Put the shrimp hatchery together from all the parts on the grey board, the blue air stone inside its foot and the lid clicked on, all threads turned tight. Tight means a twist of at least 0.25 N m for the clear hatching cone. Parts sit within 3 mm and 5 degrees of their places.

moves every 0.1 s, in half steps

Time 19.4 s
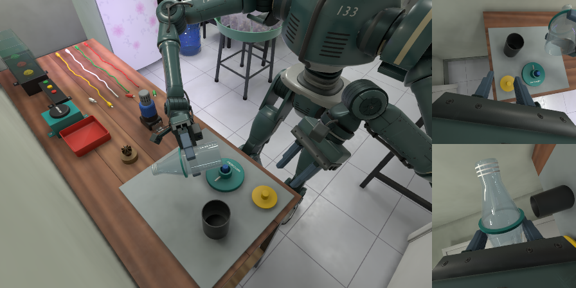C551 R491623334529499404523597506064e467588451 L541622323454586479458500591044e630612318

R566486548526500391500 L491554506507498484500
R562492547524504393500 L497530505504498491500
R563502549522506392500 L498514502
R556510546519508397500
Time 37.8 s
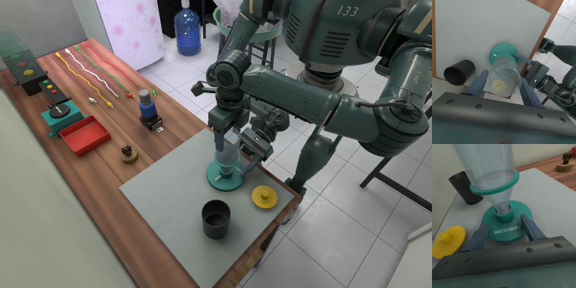C551 R515664359430541441436501577070e505641449 L510626354501600498570501572066e576579322

L498502498500620500500
L498502498500618500500
L498502500500618500500
L498502500500618500500
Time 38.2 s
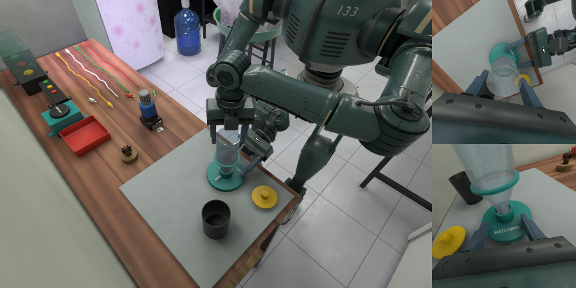C551 R515664359430541441436501577070e505641449 L510627354500600498600499495066e576578322

L498502498502618500500
L500502498502618500500
L500502500500616500500
L498502500500614500500
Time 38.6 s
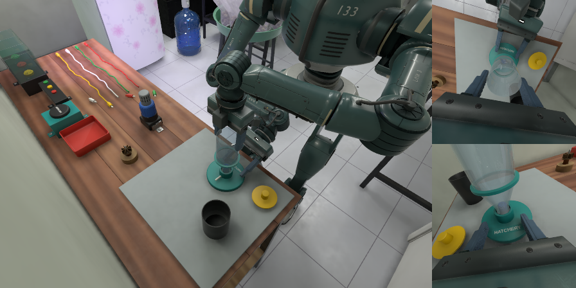C551 R515664359430541441436501577070e505641449 L510627354500600498563498423066e577577322

L498502500500606500500
L498502500500594498500
L500502498500578498500
L500502498500566500500
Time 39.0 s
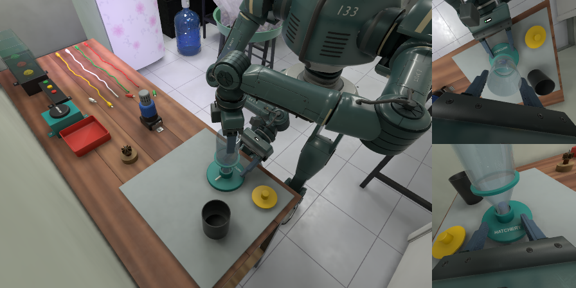C551 R515664359430541441436501577070e505641449 L510627354501600498506498400066e576577322

L500502498500556500500
L500502500500548500500
L500502500500534500500
L498502498500524500500
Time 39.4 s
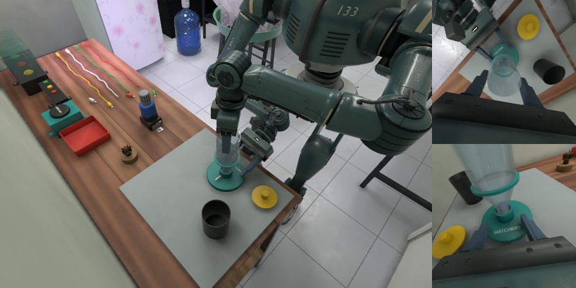C551 R515664359430541441436501577070e505641449 L510627354500600498479498402066e577577322

hold
L500502498500506498500
hold
hold
L500502498500502500510
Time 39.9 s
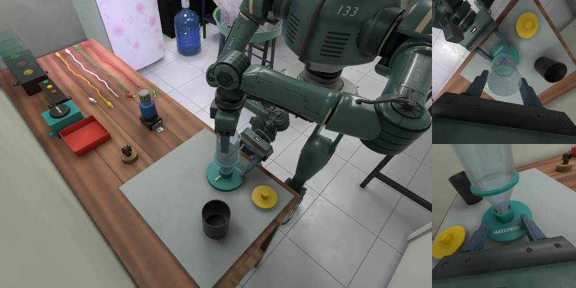C551 R515664359430541441436501577070e505641449 L510627354501600498476499403066e576577322

L500502498500502500508
hold
hold
R499520504 L498496500500502500511
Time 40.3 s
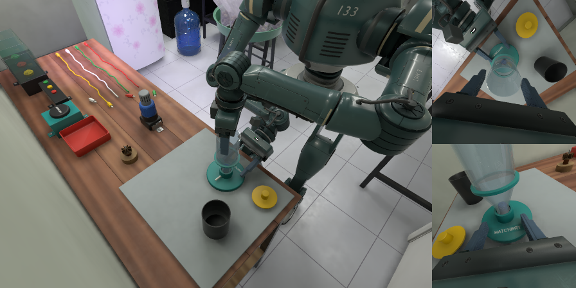C551 R515664359430541441436501577070e505641449 L510627354501600498475499403076e577577322

R499514504 L498490500
R501504506 L498476498500496502500
R506488509 L497460496500490502500
R515468513 L498448492501474504500
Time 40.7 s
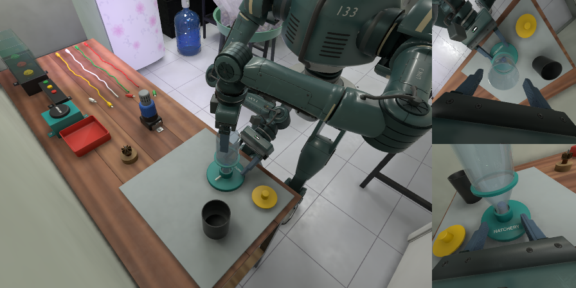C551 R516662360431543442436500577070e505641449 L509621354499600499479498402087e577575322

R525450522502500498500 L497448484501452506500
R528442527505498495500 L497460472502428508512
R522438528509494492500 L494476460502408510500
R504432530512490488540 L495492452505394513500
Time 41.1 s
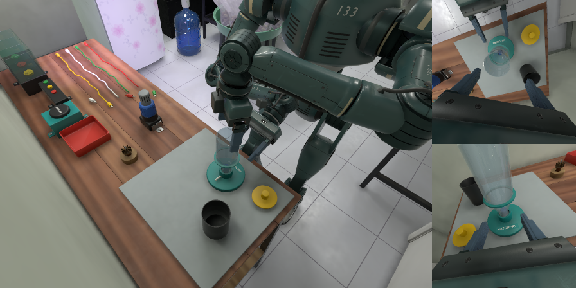C551 R521650366434549442434500575070e505641449 L509613347493600497534500406099e580571320

R478432533517486482500 L494504448507388515500
R454438537520482478500 L494512448509388515500
R437448543522480477500 L494518448509390515500
R426460549524480479500 L494524450512388518500
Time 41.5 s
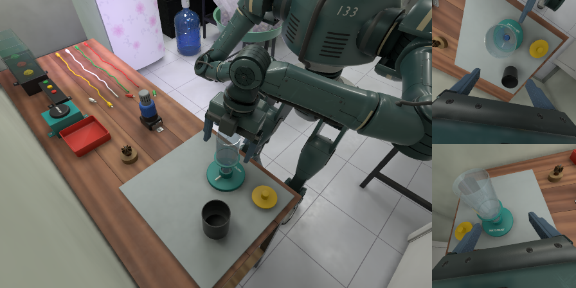C551 R511637374451566443424500565106e494635455 L508616337484599494591512459099e586572317

R421472554526480479500 L494528450514388520500
R421482556526480479500 L495530452516390519500
R418488559527480481500 L496532456518392519500
R420494558525482483500 L496536458521390522500
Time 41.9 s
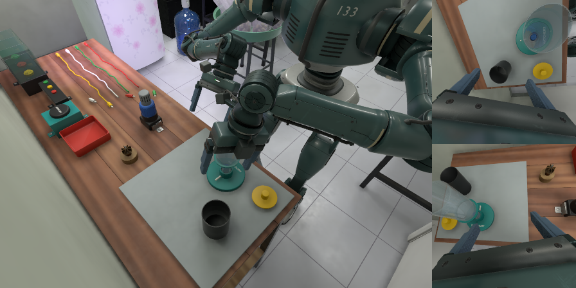C551 R493634386469581451415500553110e481624471 L507622327476596489589526537099e591578314

R429498553524484485500 L494538460523392524500
R446500539520488488500 L495540464525392524500
R463500528513492491500 L498544468525392526500
R480502514507496495500 L497546472528394527500
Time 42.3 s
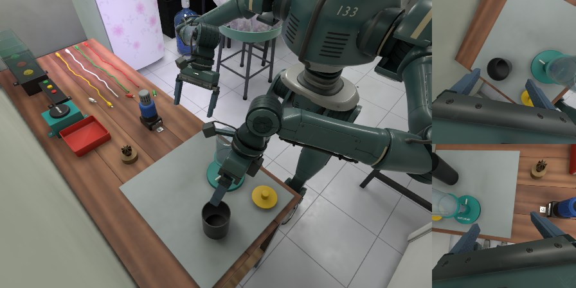C551 R484633393478588458411500547110e476614482 L506630320469594484541528587099e596585313

R493502507 L497546476530396529500
L498546480530402529500
L497544486528410527500
L497534493523430522500
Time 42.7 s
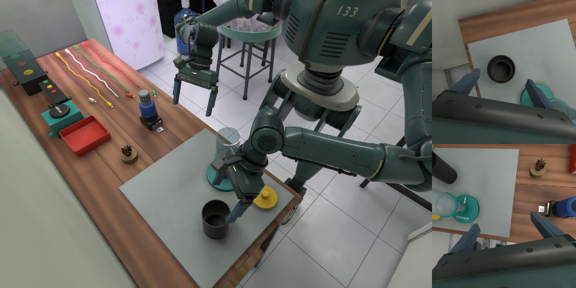C551 R483633394479589460411500546110e476614483 L505640316462590478464507593099e600595314

L497524496515454515500
L500512498508474509500
hold
hold
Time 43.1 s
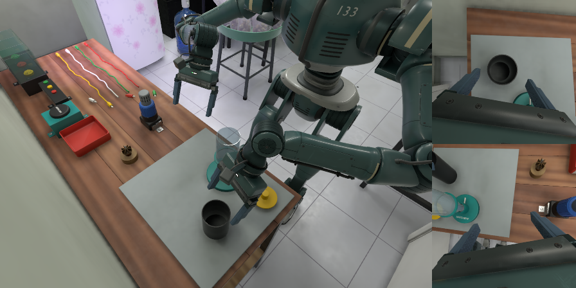C551 R483633394479589460411500546110e476614483 L505642315460589476448500586099e601599315

L500502502
hold
L498504498
L495508495
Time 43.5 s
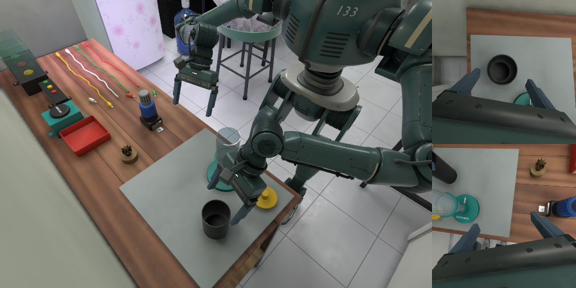C551 R483633394479589460411500546110e476614483 L505643315461589476449500586099e601599315

L492518491
L489528486
L485538485
L481542485
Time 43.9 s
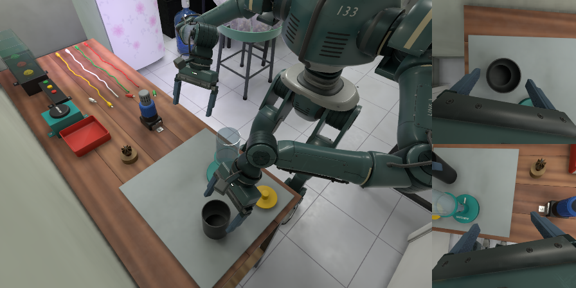C551 R483633394479589460411500546110e476614483 L502649313461589476449500586099e599601316

L481540487
L484536489
L488528492500500500471
L493518497
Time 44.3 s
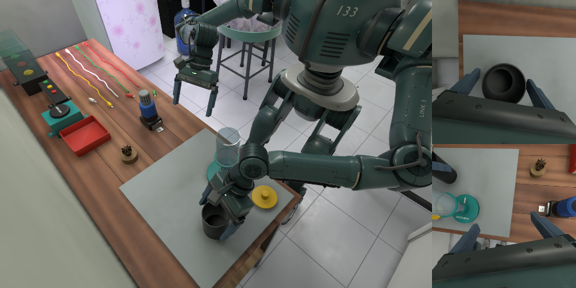C551 R483633394479589460411500546110e476614483 L499656311461589476449501586094e596604318

L495510497
hold
hold
hold
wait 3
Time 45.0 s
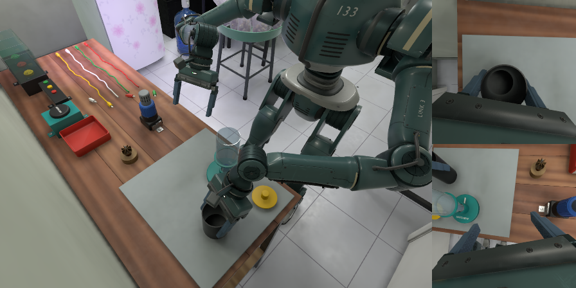C551 R483633394479589460411500546110e476614483 L499657310461589476449501586073e595604318

hold
L502498502
hold
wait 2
L500494500
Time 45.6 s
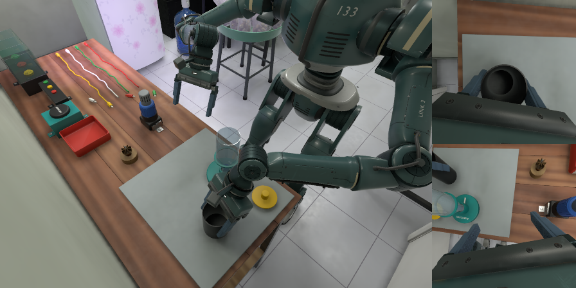C551 R483634394479589460411500546110e476614483 L499657310461589476449501586073e596604318

L500484500
L500462502500502502500
L501442504500504502500
L502418508500506500500
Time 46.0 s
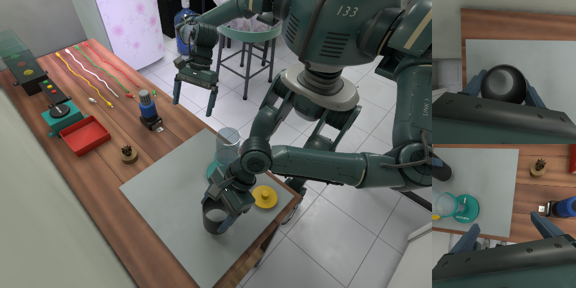C551 R483633394479589460411500546110e476614483 L499648311460588477450500587073e596601317

L501404516500508498500
L503396526500510500500
L507398533500510500500
L508400539500510500500
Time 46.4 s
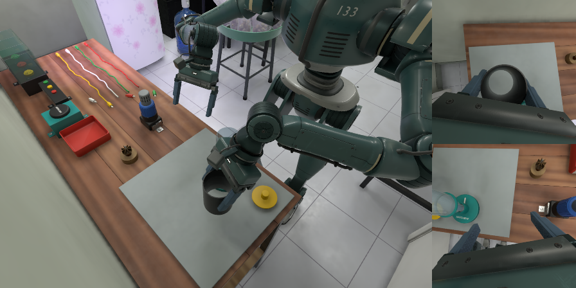C551 R483634394479589460411500546110e476614483 L500626317458589479456500590073e596593314

L507404547500510500500
L509410557502510500500
L511416565502510498500
L512424573500510498500
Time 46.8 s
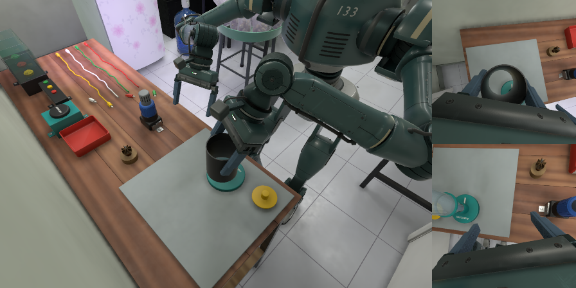C551 R483634394479589460411500546110e476614483 L502608329457589483463500593073e593585314

L514436581500510500500
L516456584500510500500
L516478584500510500500
L513508575500510500500
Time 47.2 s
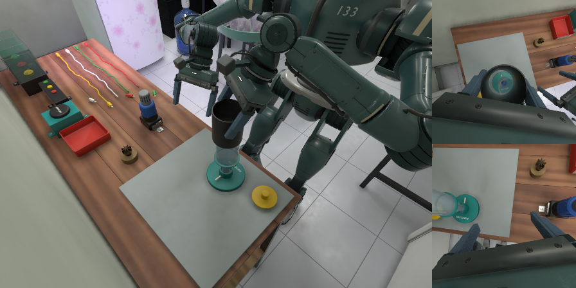C551 R483634394479589460411500546110e476614483 L505600347456589485470501595073e588580316

L510528559502508500500
L507532535502506500500
L503526518
L501516506500502500500
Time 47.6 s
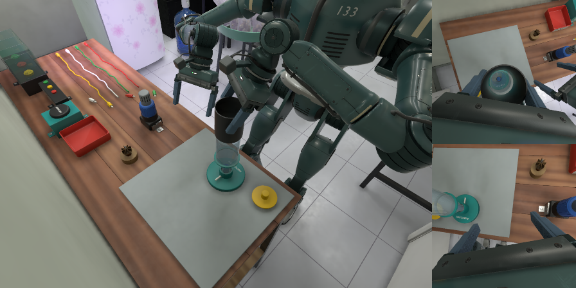C551 R483633394479589460411500546110e476614483 L506607354456589487473500596073e586583317

hold
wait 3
L500502500
L500506498
L500510498
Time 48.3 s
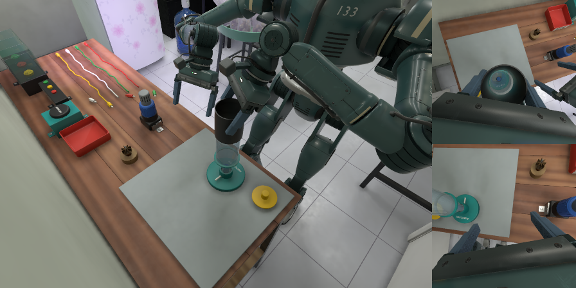C551 R483634394479589460411500546110e476614483 L506607354456589488473500596073e587584317

L500512500
L500514500
L500514500
L500514500
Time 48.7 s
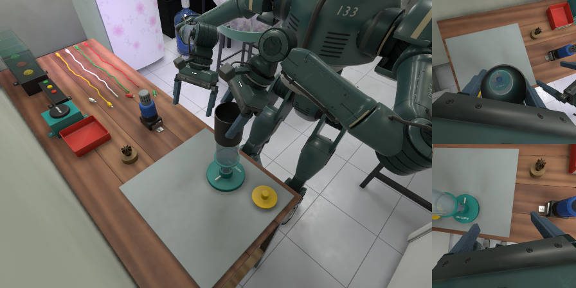C551 R483634394479589460411500546110e476614483 L506610353456589488473500596073e587585317

L500510500
L500506500
hold
hold
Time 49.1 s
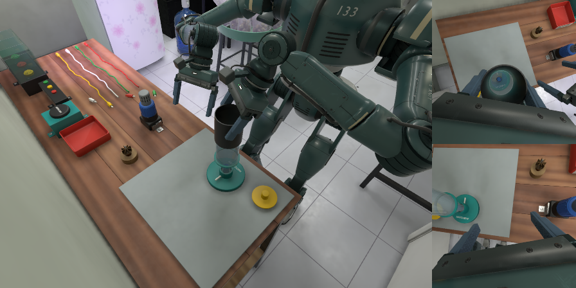C551 R483634394479589460411500546110e476614483 L506612353456589488473500596073e587586317

hold
L500506500
L500514500
L500530500
L500542500
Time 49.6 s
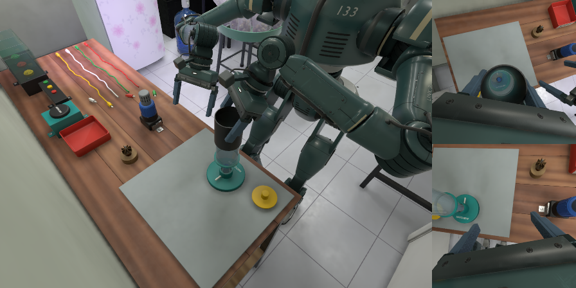C551 R483633394479589460411500546110e476614483 L506615353456589488473500596073e588588317

L500552500
L500558502
L500556502
L500550500
